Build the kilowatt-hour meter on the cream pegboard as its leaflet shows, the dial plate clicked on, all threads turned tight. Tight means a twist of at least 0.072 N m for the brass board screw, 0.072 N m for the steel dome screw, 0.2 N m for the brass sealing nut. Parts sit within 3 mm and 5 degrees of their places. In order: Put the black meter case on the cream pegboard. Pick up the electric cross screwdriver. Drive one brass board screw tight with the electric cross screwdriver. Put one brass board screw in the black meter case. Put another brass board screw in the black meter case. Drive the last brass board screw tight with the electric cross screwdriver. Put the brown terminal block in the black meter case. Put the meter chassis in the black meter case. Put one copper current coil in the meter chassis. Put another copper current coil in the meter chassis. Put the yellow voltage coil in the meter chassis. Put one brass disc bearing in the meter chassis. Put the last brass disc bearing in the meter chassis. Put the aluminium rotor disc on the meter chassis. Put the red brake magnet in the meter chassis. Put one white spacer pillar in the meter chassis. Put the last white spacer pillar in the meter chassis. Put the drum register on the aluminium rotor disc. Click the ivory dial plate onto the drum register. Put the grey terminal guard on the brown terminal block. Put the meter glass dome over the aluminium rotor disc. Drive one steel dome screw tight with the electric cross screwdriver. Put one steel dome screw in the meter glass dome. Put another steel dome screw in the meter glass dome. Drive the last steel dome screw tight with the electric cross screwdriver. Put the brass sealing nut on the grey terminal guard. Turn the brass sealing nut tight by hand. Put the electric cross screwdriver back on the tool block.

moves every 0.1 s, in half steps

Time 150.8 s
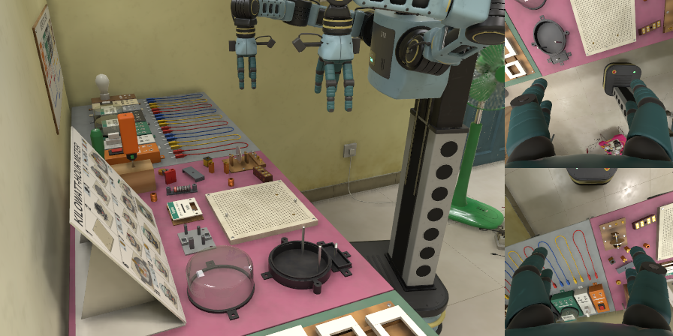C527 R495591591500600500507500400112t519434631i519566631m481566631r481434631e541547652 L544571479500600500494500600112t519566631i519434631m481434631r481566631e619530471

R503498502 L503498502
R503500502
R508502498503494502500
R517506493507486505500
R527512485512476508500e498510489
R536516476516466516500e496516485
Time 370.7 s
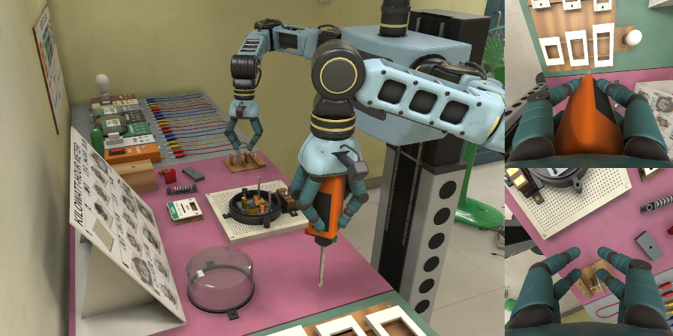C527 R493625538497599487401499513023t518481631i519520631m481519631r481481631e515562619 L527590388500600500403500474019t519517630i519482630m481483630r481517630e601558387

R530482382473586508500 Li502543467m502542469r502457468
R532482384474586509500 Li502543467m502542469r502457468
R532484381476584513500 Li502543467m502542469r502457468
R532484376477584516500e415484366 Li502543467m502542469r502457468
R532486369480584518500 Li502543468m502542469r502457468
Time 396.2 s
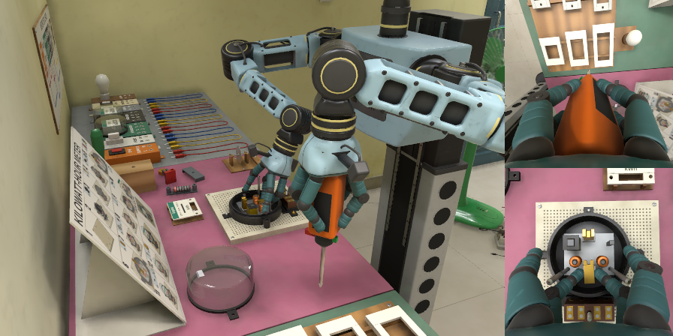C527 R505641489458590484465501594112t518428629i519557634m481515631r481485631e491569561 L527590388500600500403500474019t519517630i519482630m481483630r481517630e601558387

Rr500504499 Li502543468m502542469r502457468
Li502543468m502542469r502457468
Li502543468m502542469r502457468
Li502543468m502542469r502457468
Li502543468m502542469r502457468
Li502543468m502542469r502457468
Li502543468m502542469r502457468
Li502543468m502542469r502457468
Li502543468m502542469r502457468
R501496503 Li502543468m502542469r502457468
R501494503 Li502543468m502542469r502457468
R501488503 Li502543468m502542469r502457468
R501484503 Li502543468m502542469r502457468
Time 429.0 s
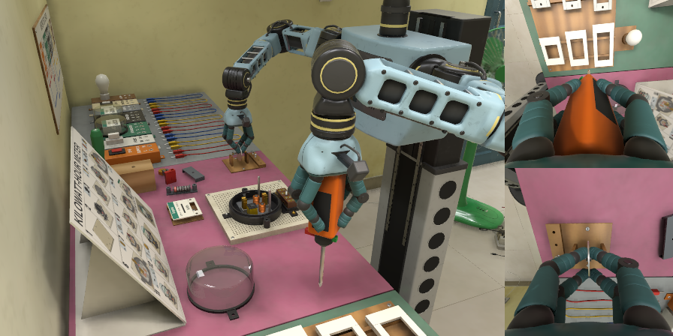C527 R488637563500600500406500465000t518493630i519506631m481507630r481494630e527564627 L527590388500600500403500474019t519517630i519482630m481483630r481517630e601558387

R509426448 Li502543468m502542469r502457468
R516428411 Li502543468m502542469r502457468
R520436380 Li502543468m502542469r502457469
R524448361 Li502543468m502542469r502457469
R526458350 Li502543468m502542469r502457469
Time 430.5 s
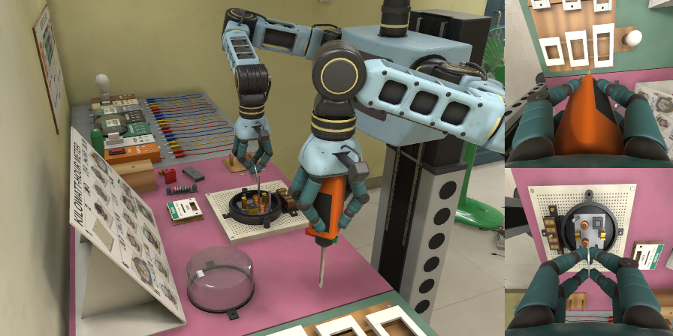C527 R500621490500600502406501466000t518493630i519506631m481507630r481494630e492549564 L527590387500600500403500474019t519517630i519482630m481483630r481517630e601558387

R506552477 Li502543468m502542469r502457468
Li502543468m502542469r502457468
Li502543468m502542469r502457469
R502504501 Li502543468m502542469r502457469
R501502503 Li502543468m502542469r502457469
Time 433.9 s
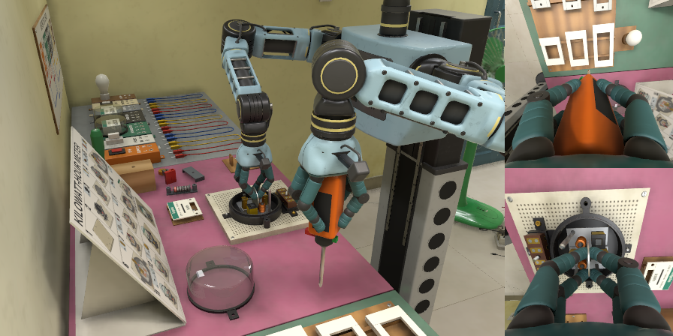C527 R501635487500600500406500467000t518493630i519506631m481507630r481494630e491555559 L527590388500600500403500474019t519517630i519482630m481483630r481517630e601558387

Rt500502500i500497499m500497499r500503499 Li502543468m502542469r502457468
Rt500499500i500501500m500501500r500499500 Li502543468m502542469r502457469
Rt500498500i500503500m500502500r500498500 Li502543468m502542469r502457469
Li502543468m502542469r502457469
Li502543468m502542469r502457468
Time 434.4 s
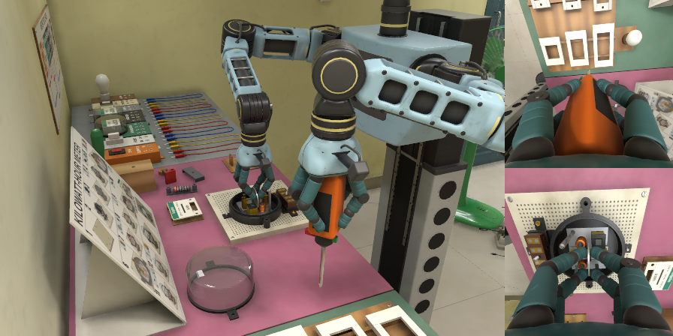C527 R501635487500600500406500467002t518491631i519509631m481509631r481491631e491555559 L527590388500600500403500474019t519517630i519482630m481483630r481517630e601558387

Li502543468m502542469r502457468
Li502543468m502542469r502457468
R501494503 Li502543468m502542469r502457469
R501474503 Li502543468m502542469r502457469
R495452507500504500500 Li502543468m502542469r502457469
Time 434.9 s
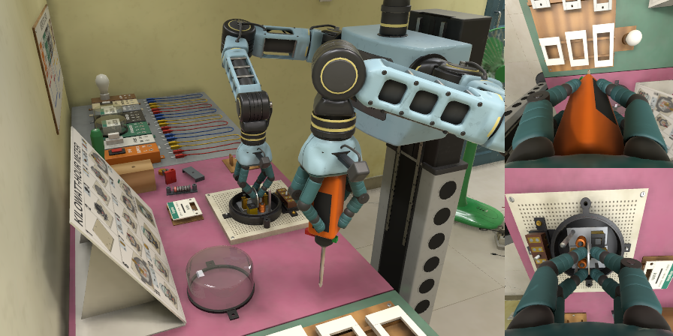C527 R500634487500600500405500467002t518491631i519509631m481509631r481491631e491555559 L527590388500600500403500474019t519517630i519482630m481483630r481517630e601558387

R475434526502518501500 Li502543468m502542469r502457468
R446432550506534502500i500501500m500501500r500499500 Li502543468m502542469r502457468
R417450574509556501500t500499500m500502500r500498500 Li502543468m502542469r502457469
R398470590512572501500 Li502543468m502542469r502457469
R392490596514582500500t500499500i500501500 Li502543468m502542469r502457469
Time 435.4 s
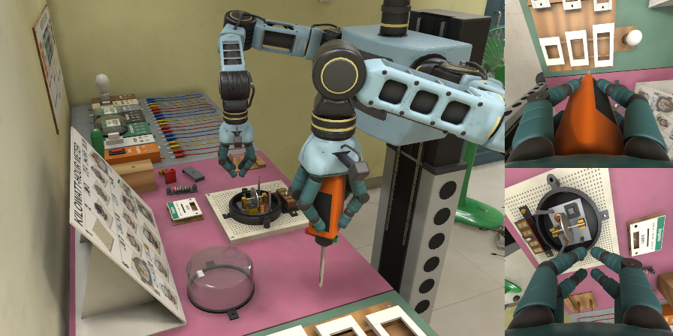C527 R488624498500600504400500496004t518490631i519510631m481511631r481490631e491550569 L527590388500600500403500474019t519517630i519482630m481483630r481517630e601558387

R393500594516588499500t500499500e505496545 Li502543468m502542469r502457468
R397506592516590499500 Li502543468m502542469r502457468
R400510589515590496500 Li502543468m502542469r502457468
R401510590513590495500 Li502543468m502542469r502457469
R400512589513590492500 Li502543468m502542469r502457469
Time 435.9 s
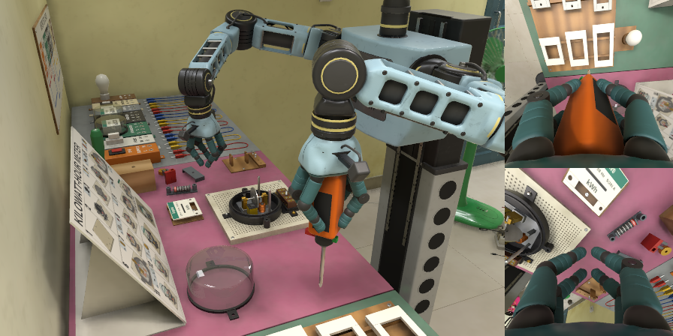C527 R468625515508599511415501553005t518489631i519511631m481511631r481489631e492551577 L527590388500600500403500474019t519517630i519482630m481483630r481517630e601558387

R396514594513590492500r500499500 Li502543468m502542469r502457469
R393518594511588491500 Li502543468m502542469r502457468
R396524594510580492500 Li502543468m502542469r502457468
R405532588507570493500 Li502543468m502542469r502457469
R427538571505552496500 Li502543468m502542469r502457469
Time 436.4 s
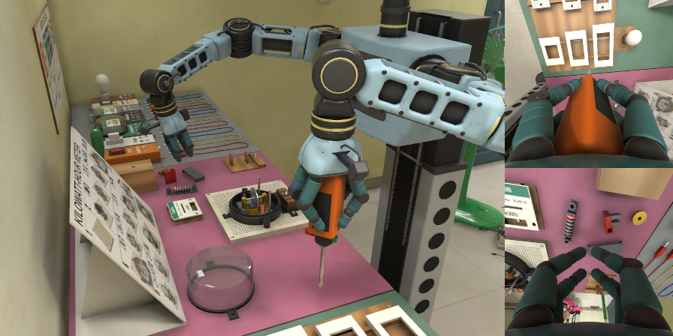C527 R448629532522597510456501590005t518489631i519511631m481511631r481489631e491556577 L527590388500600500403500474019t519517630i519482630m481483630r481517630e601558387

R449540550504536498500 Li502543468m502542469r502457469
R472530529503520499500 Li502543468m502542469r502457468
Li502543468m502542469r502457468
Li502543468m502542469r502457469
R501502503 Li502543468m502542469r502457469
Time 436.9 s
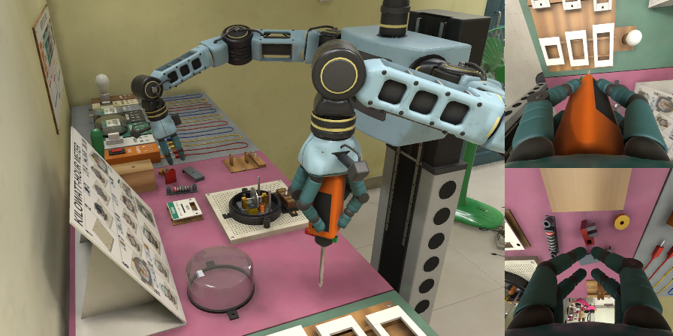C527 R443634536524597508467500594005t518489631i519511631m481511631r481489631e491561575 L527590388500600500403500474019t519517630i519482630m481483630r481517630e601558387

Li502543468m502542469r502457469
Li502543468m502542469r502457468
Rt500492500i500508500m500508500r500493500 Li502543468m502542469r502457468
Rt500490500i500510500m500510500r500491500 Li502543468m502542469r502457468
Li502543468m502542469r502457469
Li502543468m502542469r502457469
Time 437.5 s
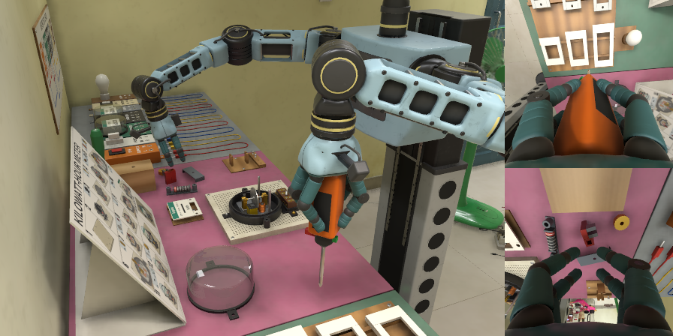C527 R443634536523597508467500594023t518480631i519519631m481520631r481481631e491561575 L527590388500600500403500474019t519517630i519482630m481483630r481517630e601558387

R502502501 Li502543468m502542469r502457469
R500516500499504502500 Li502543468m502542469r502457468
R500530500499506502500 Li502543468m502542469r502457468
R500540500 Li502543468m502542469r502457469
R501542503 Li502543468m502542469r502457469
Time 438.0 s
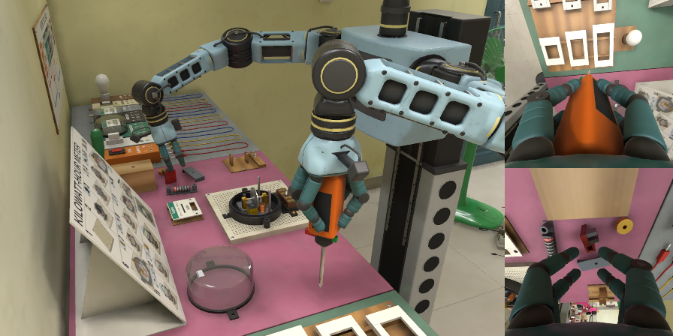C527 R442638536523597508469500595025t518479631i519521631m481521631r481480631e491563574 L527590388500600500403500474019t519517630i519482630m481483630r481517630e601558387

R501534503 Li502543468m502542469r502457469
R502526504 Li502543468m502542469r502457468
R503514502500500500500 Li502543468m502542469r502457468
Li502543468m502542469r502457469
Li502543468m502542469r502457469
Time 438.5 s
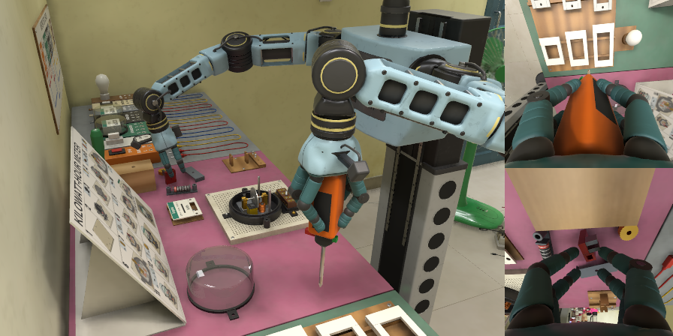C527 R442643536523597508470500595025t518479631i519521631m481521631r481480631e490566573 L527590388500600500403500474019t519517630i519482630m481483630r481517630e601558387

Li502543468m502542469r502457469
Li502543468m502542469r502457468
Li502543468m502542469r502457468
Rt500506500i500496500m500494500r500504500 Li502543468m502542469r502457468
Rt500509500m500491500 Li502543468m502542469r502457469
Rt500504500i500496500m500496500r500504500 Li502543468m502542469r502457469
Rt500504500i500495500m500496500r500504500 Li502543468m502542469r502457469
Rt500503500m500497500r500504500 Li502543468m502542469r502457468
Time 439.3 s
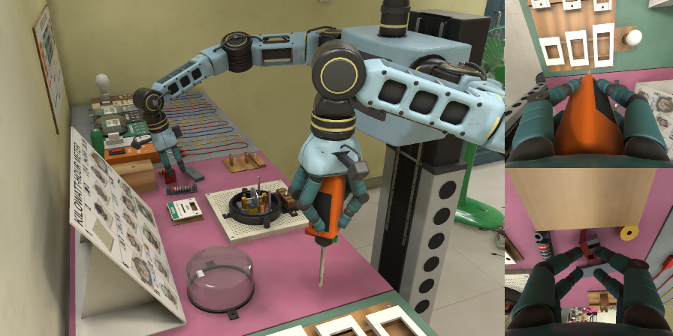C527 R442643536523597508470500595015t518485631i519517631m481515631r481484631e490566572 L527590388500600500403500474019t519517630i519482630m481483630r481517630e601558387

Rt500499500i500495500r500504500 Li502543468m502542469r502457468
Rt500502499i500495498m500497499r500503499 Li502543468m502542469r502457469
Rt500508497i500488495m500490496r500510496 Li502543468m502542469r502457469
Rt500514494i500483492m500484492r500516492 Li502543468m502542469r502457469
R503496502i500483492m500485493 Li502543468m502542469r502457468
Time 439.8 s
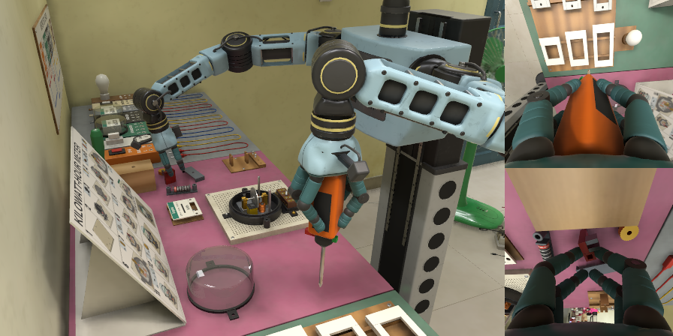C527 R442643536523597508470500595011t518487631i519514631m481506628r481493628e490566572 L527590388500600500403500474019t519517630i519482630m481483630r481517630e601558387

R503486502t500514495i500481492r500511495 Li502543468m502542469r502457468
R506466502500494500500t500513495 Li502543468m502542469r502457468
R514444497500486500500 Li502543468m502542469r502457469
R535428485500462500500e505448518 Li502543468m502542469r502457469
R560424473500440500500 Li502543468m502542469r502457469
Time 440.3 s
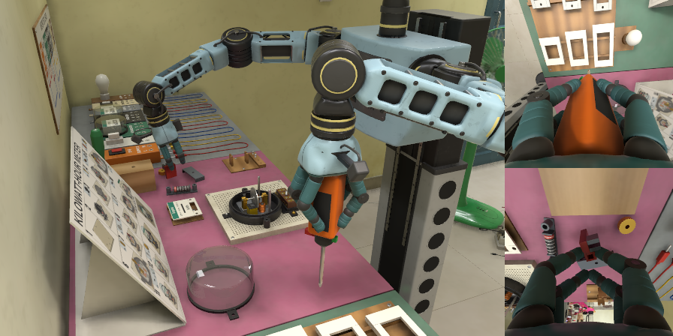C527 R443638536523597509466500594010t518488631i519514631m481505628r481494628e491562575 L527590388500600500403500474019t519517630i519482630m481483630r481517630e601558387

R577430463500420500500 Li502543468m502542469r502457468
R585438462500412500500 Li502543468m502542469r502457468
R586450460501406498500 Li502543468m502542469r502457469
R582456462499406497500 Li502543468m502542469r502457469
R579462463499404497500 Li502543468m502542469r502457469
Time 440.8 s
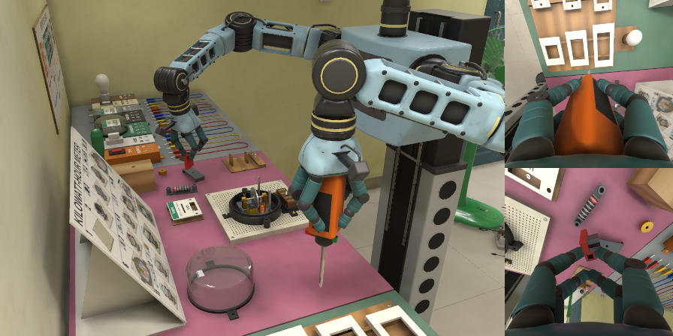C527 R459625528513597520419499558010t518488630i519514631m481505628r481494628e492552579 L527590388500600500403500474019t519517630i519482630m481483630r481517630e601558387

R577462463499404497500 Li502543468m502542469r502457468
R577466466501404498500 Li502543468m502542469r502457468
R574466466500404500500e506470495 Li502543468m502542469r502457468
R574466466500404500500 Li502543468m502542469r502457469
R574466466501404498500 Li502543468m502542469r502457469
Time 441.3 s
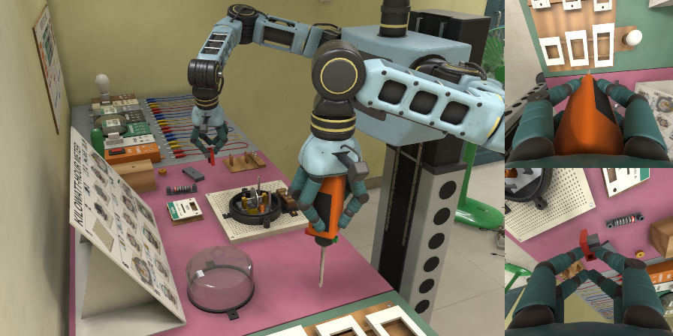C527 R473618521498597524400499498010t518488630i519514631m481505628r481494628e494546579 L527590388500600500403500474019t519517630i519482630m481483630r481517630e601558387

R577466466501404498500 Li502543468m502542469r502457469
R580468465501406498500 Li502543468m502542469r502457468
R583466465499406497500 Li502543468m502542469r502457468
R587468463499406497500 Li502543468m502542469r502457469
R589470462499412497500e505476479 Li502543468m502542469r502457469
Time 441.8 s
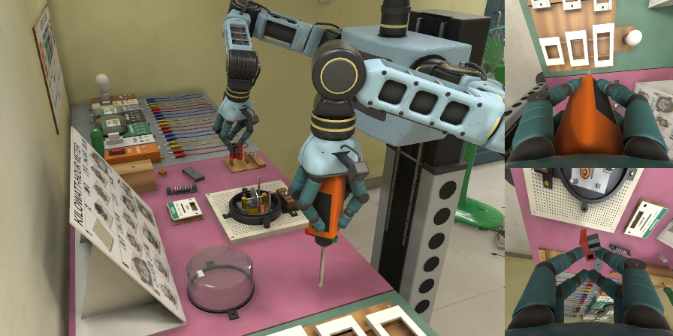C527 R488612513484597519421499438010t518488630i519514631m481505628r481494628e494542578 L527590388500600500403500474019t519517630i519482630m481483630r481517630e601558387

R587478463500420500500 Li502543468m502542469r502457469
R574494466500436500500 Li502543468m502542469r502457468
R559510475500452500500 Li502543468m502542469r502457468
R536514486499472497500 Li502543468m502542469r502457469
R521510495499486497500 Li502543468m502542469r502457469
